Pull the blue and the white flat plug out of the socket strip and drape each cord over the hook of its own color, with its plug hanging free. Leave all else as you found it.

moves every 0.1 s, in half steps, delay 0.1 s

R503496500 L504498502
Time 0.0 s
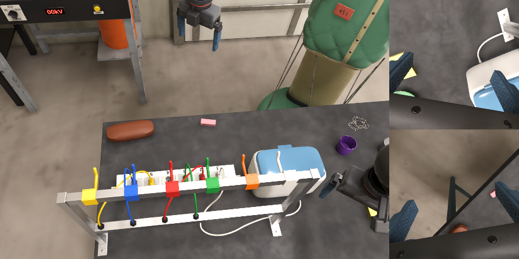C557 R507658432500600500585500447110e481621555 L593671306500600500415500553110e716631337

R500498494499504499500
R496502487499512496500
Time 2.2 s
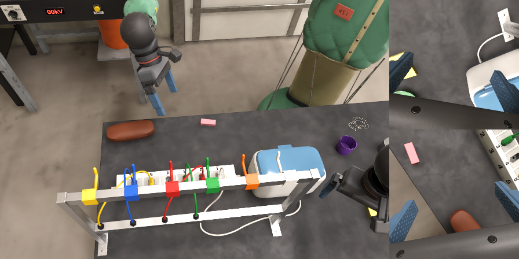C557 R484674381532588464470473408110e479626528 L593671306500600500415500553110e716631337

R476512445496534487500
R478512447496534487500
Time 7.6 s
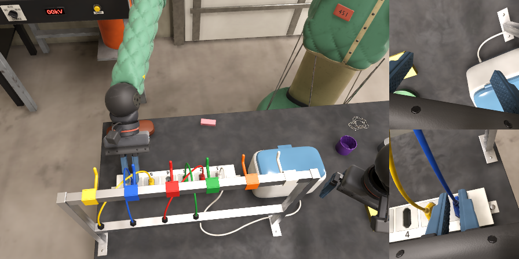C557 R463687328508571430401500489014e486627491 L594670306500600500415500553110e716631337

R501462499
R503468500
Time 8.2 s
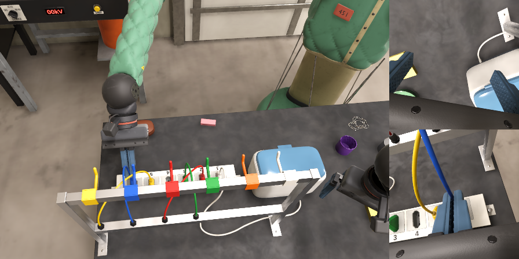C557 R463681328508571430401500489003e486625491 L594671306500600500415500553110e716631337

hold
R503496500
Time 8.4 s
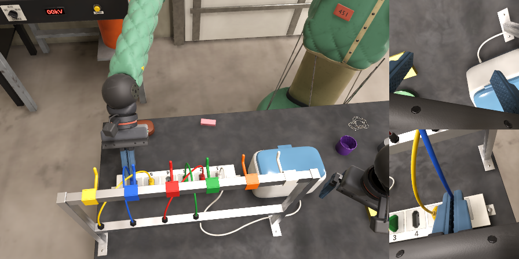C557 R463681328508571430401500489003e486625491 L593671306500600500415500553110e716631337

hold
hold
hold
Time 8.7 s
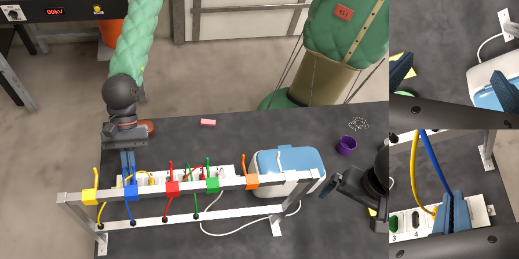C557 R463681328508571430401500489003e486625491 L593671306500600500415500553110e716631337

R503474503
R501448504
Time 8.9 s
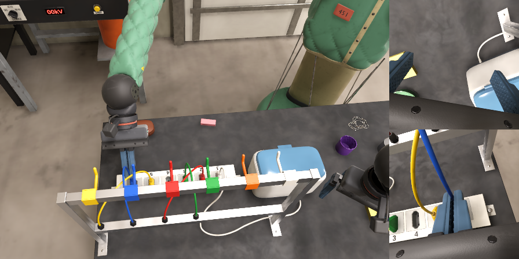C557 R463680328508571430401500489003e486625491 L593671306500600500415500553110e716631337

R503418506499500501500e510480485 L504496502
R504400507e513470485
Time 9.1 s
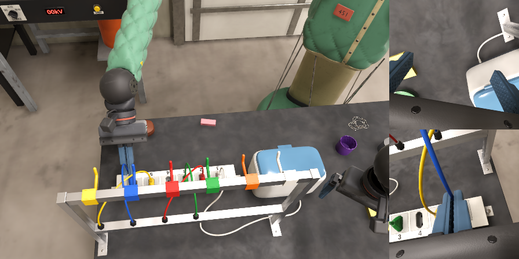C557 R463672328508570429401500489003e487621492 L593671306500600500415500553110e716631337

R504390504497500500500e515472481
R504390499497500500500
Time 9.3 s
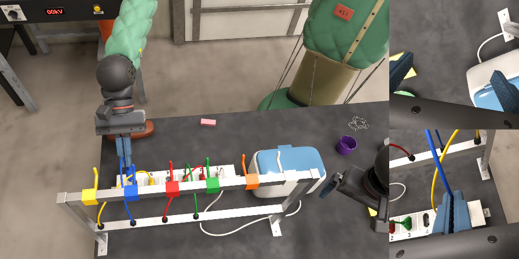C557 R463660329508570429401500489003e488616493 L594671306500600500415500553110e716631337

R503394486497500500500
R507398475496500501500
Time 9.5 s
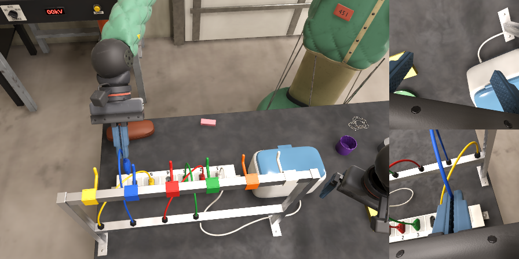C557 R463649328508569428401500489003e490613492 L594671306500600500415500553110e716631337

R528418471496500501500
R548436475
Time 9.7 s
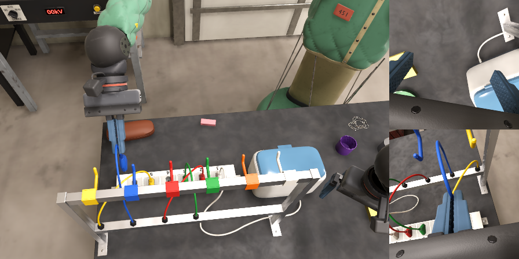C557 R465641324508568427401500489003e492610489 L593671306500600500415500553110e716631337

R567462478496500498500
R576488481493500498500e512494475
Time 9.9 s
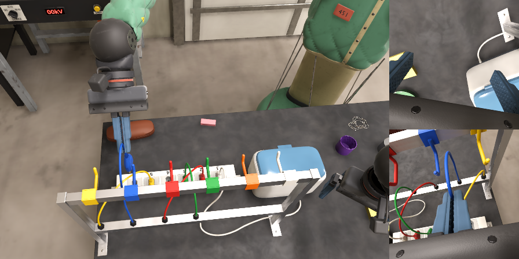C557 R471636322508567426401500489003e493607488 L593671306500600500415500553110e716631337

R566520480489500500500e503510480
R545542477486500500500e496532479
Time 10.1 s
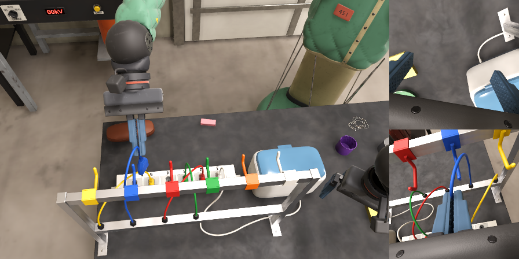C557 R479638320508564424401499489003e494606488 L594671306500600500415500553110e716631337

R519558477485500498500e491552473
R502560479487500498500e491558467
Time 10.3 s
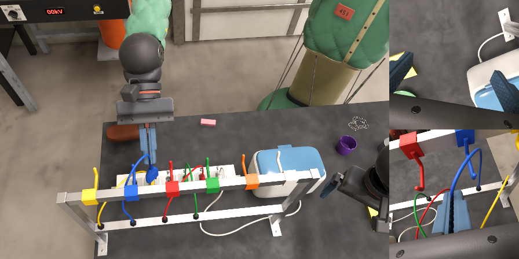C557 R481645317508560420401499489003e492609488 L594671306500600500415500553110e716631337

R493552484
R495542489
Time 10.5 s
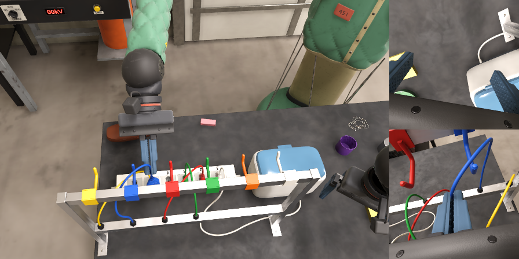C557 R480651314509558419401500489003e492613486 L593671305500600500415500553110e716631337

R497520494
hold
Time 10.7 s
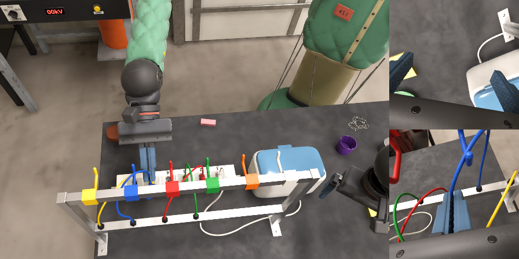C557 R479654313509558419401500489003e491615485 L593671306500600500415500553110e716631337

hold
hold
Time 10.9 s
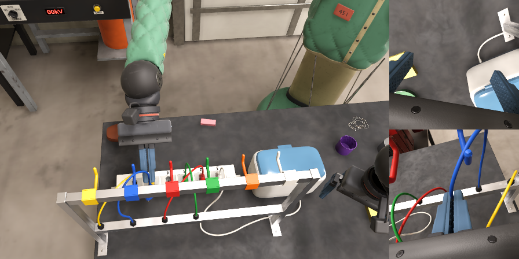C557 R479654314508558419401500489003e491615485 L594671306500600500415500553110e716631337

hold
R501498501500500500529
R503496503
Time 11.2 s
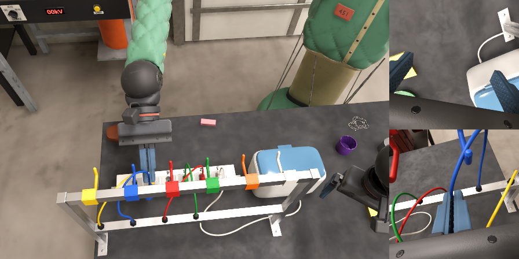C557 R479654313508558419401500489003e491615485 L594671306500600500415500553110e716631337

hold
hold
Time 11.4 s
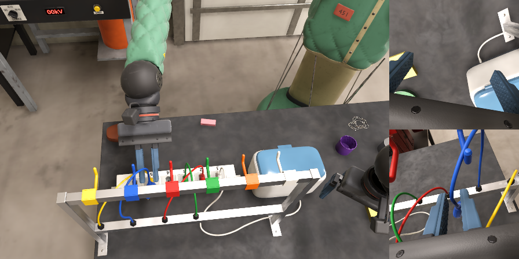C557 R479654314509558419401500489032e491615485 L594671306500600500415500553110e716631337

hold
R503494506
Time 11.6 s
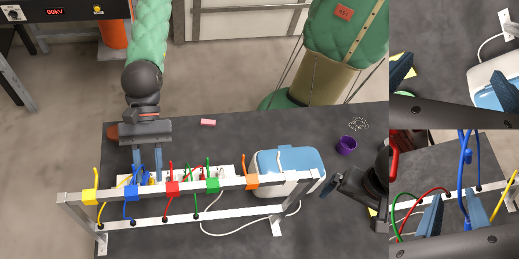C557 R479654314508558419401500489032e491615486 L594671306500600500415500553110e716631337

R501490510
R499480523500498500500
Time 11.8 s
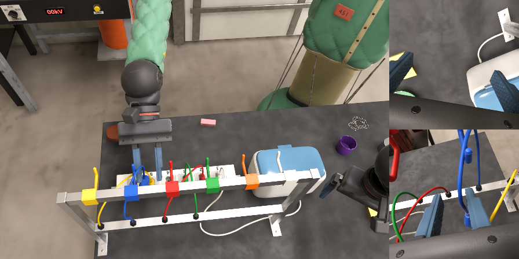C557 R479654315508558419401500490032e491615486 L594671306500600500415500553110e716631337

R502474537
R518482557503502500500
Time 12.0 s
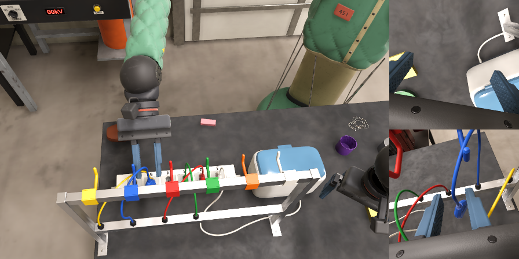C557 R479651318509558419401500489032e490614490 L594671305500600500415500553110e716631337

R537498569507504502500
R554512573510504502500e502462537
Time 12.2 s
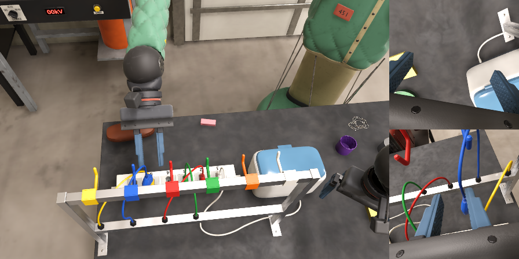C557 R483651325508559420400500490032e489609497 L594671306500600500415500553110e716631337

R560524570510504502500e506462530
R567536563510500502500e505474523
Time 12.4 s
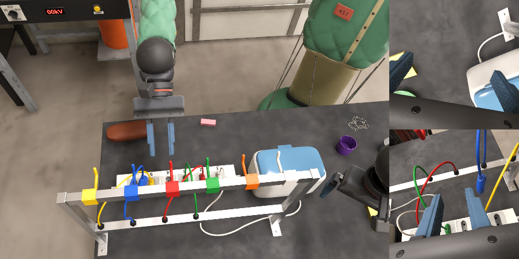C557 R489654333506562422400499492032e490603503 L594671306500600500415500553110e716631337

R567546555510496499500
R568554543507494496500
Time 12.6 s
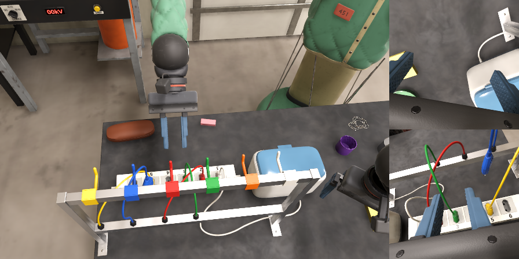C557 R496659339507565424400500491032e490601507 L594671306500600500415500553110e716631337

R568562535504492496500
R570566525504492499500e486542485
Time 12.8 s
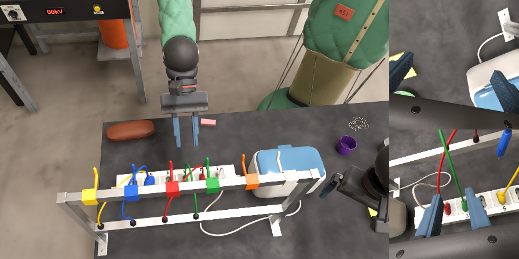C557 R503666343510566425401502488032e489601508 L593671306500600500415500553110e716631337

R569566518506494500500e488542476
R568568511507498502500e493538463
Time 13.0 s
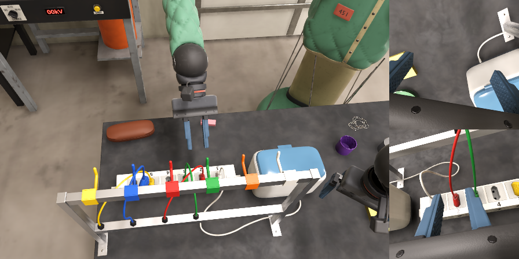C557 R510674345511567427401502486032e488605508 L593671306500600500415500553110e716631337

R566566504508502503500e497536453
R552554500507504504500e497538453
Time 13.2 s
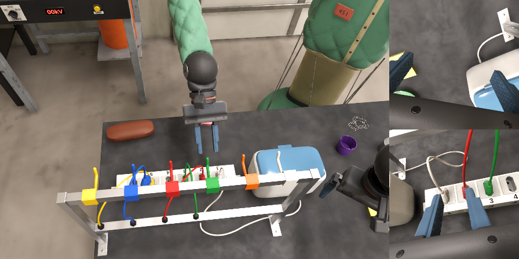C557 R517681345510569429401501487032e488607505 L593671306500600500415500553110e716631337

R537538498506504503500
R521518499
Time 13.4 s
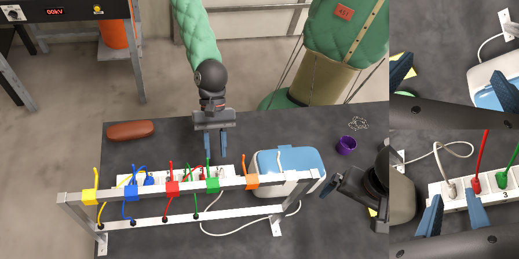C557 R521686345508571430401500488032e488609502 L593671305500600500415500553110e716631337

hold
hold
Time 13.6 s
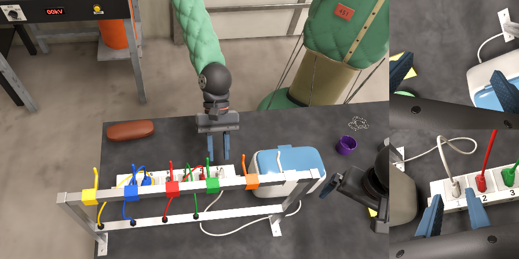C557 R522687345508571430401500488032e488609501 L594671306500600500415500553110e716631337

hold
hold
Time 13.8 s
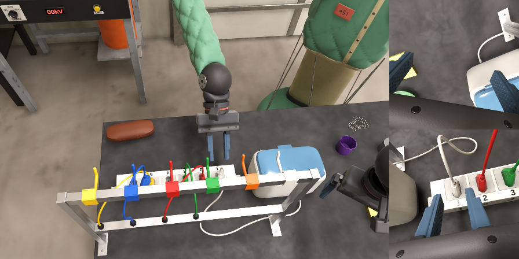C557 R522687345508571430401500488032e488609501 L594671306500600500415500553110e716631337

hold
hold
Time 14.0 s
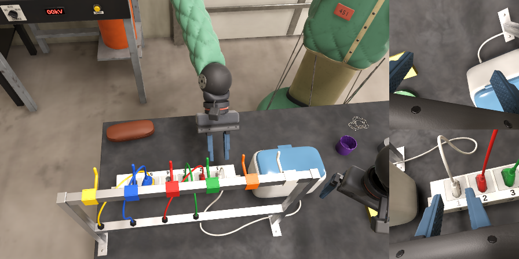C557 R522687345508571430401500488032e488609501 L594671306500600500415500553110e716631337

hold
hold
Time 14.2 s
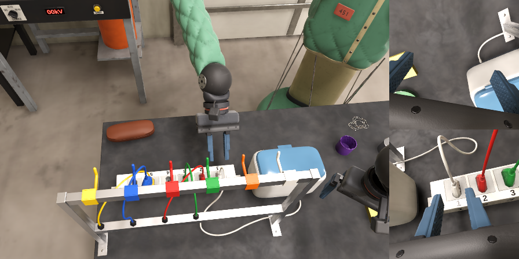C557 R522687344508571430401500488032e488609501 L594671306500600500415500553110e716631337

hold
hold
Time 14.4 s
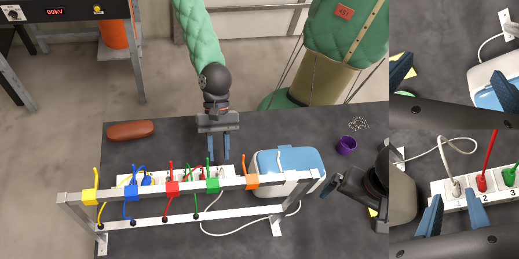C557 R522687345508571430401500488032e488609501 L594671306500600500415500553110e716631337

R505510487
R507524475
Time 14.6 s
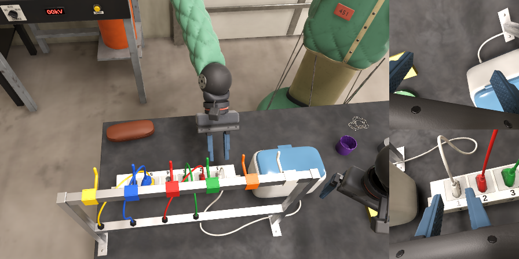C557 R522688343508571430401500488032e488609500 L594671306500600500415500553110e716631337

R508534468
R507534466
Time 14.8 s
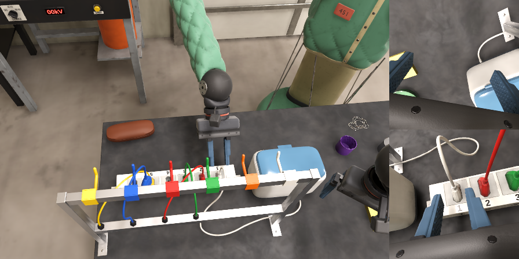C557 R522692340508571430401500488032e489611495 L594671306500600500415500553110e716631337

R507528472
R505520479
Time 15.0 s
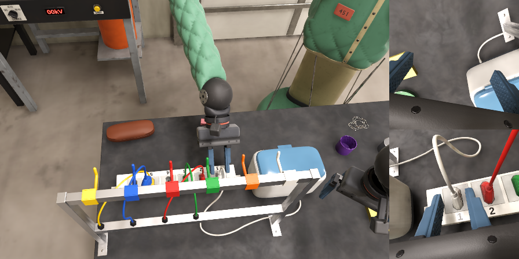C557 R523695336508571430401500488032e490613492 L593671305500600500415500553110e716631337

R505508490
hold
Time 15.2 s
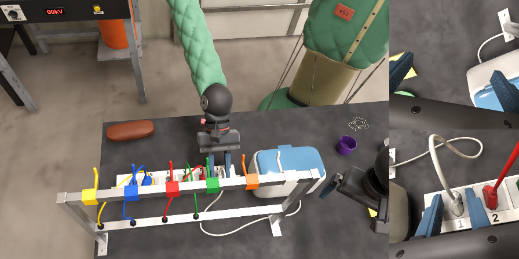C557 R523697335508571430401500488032e490614490 L594671305500600500415500553110e716631337

hold
R500498503499500501468
hold
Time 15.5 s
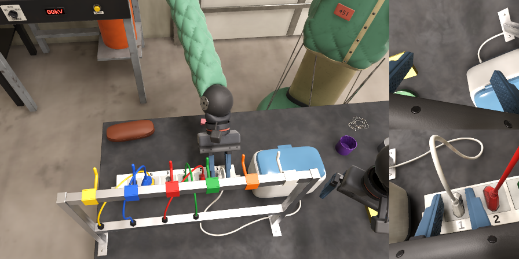C557 R523697335508571430401500488032e490614490 L594671306500600500415500553110e716631337

R501498501
hold
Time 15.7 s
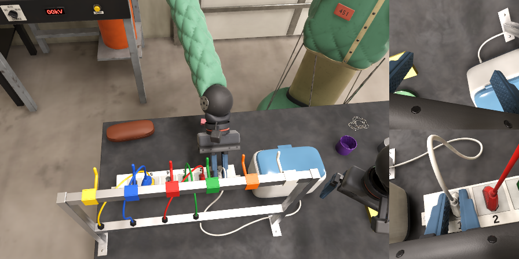C557 R523697335508571430401499488012e490614490 L594671306500600500415500553110e716631337

hold
hold
R503486500e505504485
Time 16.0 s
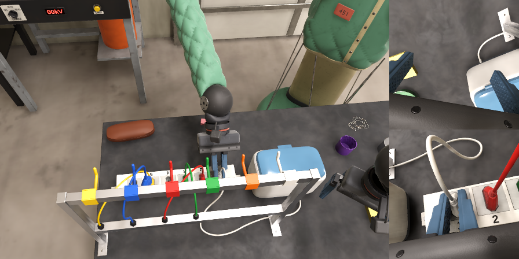C557 R523697335508571430401500488012e490614490 L594671306500600500415500553110e716631337

R503474500e506496489
R503462500
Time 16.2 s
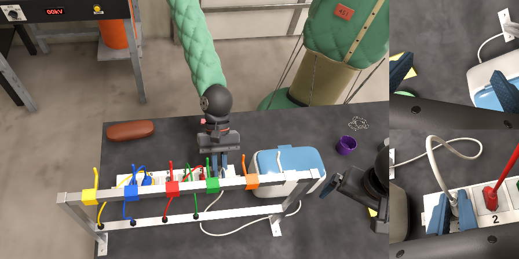C557 R523696335508572431401500488012e491612490 L593671305500600500415500553110e716631337

R503450503497500500500
R503448503
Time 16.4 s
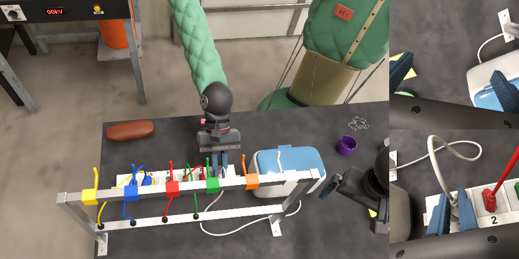C557 R523691334508571430401500488012e491611491 L594671305500600500415500553110e716631337

R503458503
R500458500
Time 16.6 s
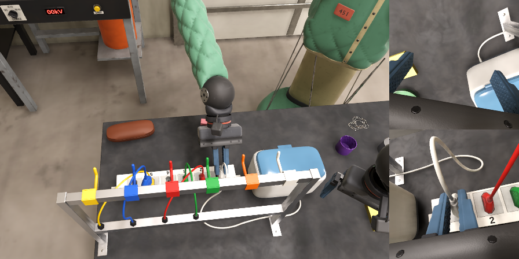C557 R523687335508571430401500488012e491610492 L594671306500600500415500553110e716631337

R500460500
R501472501
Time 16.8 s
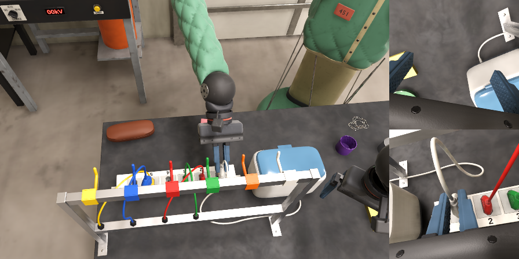C557 R523682335508571430401500488012e491609493 L594671305500600500415500553110e716631337

hold
hold
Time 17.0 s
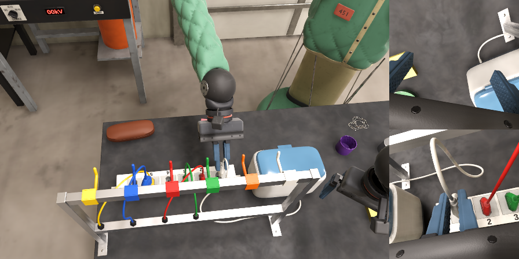C557 R523681335508571430401500488012e491608493 L594671306500600500415500553110e716631337

hold
hold
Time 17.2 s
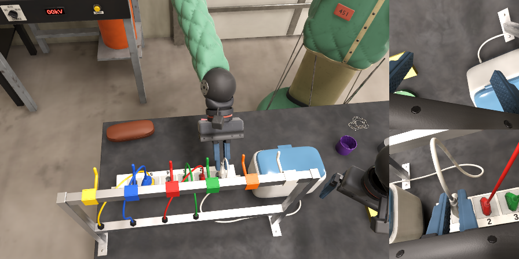C557 R523681335508571430401500488012e491608493 L594671306500600500415500553110e716631337

hold
R518482505
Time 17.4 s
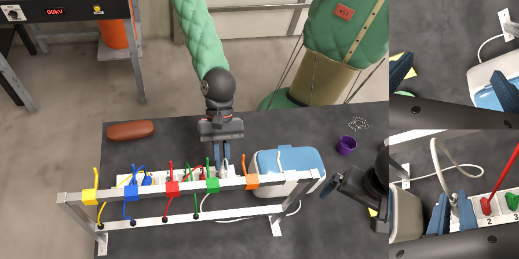C557 R523681335508571430401500488012e491608493 L594671306500600500415500553110e716631337

R538466508497498500500e509488486
R559448513497494500500e512480489
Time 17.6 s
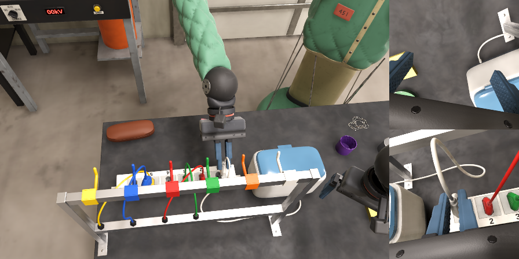C557 R526678335509570429401500488012e492606494 L593671306500600500415500553110e716631337

R572436515497492500500e513478491
R575430512497492500500e513480488
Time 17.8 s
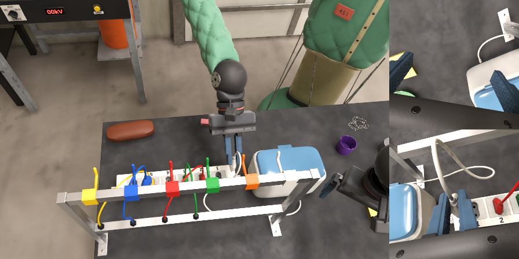C557 R534672337511570429401500485012e493602494 L594671306500600500415500553110e716631337

R573426508497490500500e515480484
R571422497499490499500
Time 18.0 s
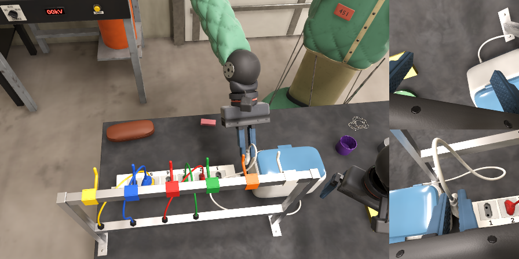C557 R542664338513569429402500482012e495598495 L594671306500600500415500553110e716631337

R563420485499490499500
R555416474496488498500
